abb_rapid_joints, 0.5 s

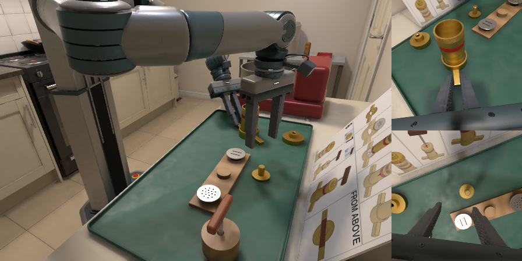R joints 80 48 -85 94 -97 88 -89, 635 -316 900, -1 1 -100, -71 -71 0, 72. L joints 57 26 -85 114 -146 57 39, 564 -83 826, 40 -56 -73, -81 -58 0, 18. Torso joints 715. Base. Camera 598 -867 1210, -22 86 -47, 97 22 -4
T_ROB_R: MoveAbsJ [79.6,48.2,-84.9,94.4,-96.6,87.6,-89.0], vmax, fine, tool0;
T_ROB_R: g_MoveTo 71.9;
T_ROB_L: MoveAbsJ [57.2,25.8,-85.1,114.1,-146.4,56.8,39.0], vmax, fine, tool0;
T_ROB_L: g_MoveTo 17.6;
Set_torso [715.4];
Set_base [0.0,0.0,0.0];

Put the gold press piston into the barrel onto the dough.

T_ROB_R: MoveAbsJ [77.6,50.4,-85.7,90.8,-98.2,84.7,-102.9], vmax, fine, tool0;
T_ROB_L: MoveAbsJ [57.2,25.7,-85.0,114.1,-146.7,57.3,39.4], vmax, fine, tool0;
T_ROB_L: g_MoveTo 0.0;
Set_base [0.0,-0.1,0.0];
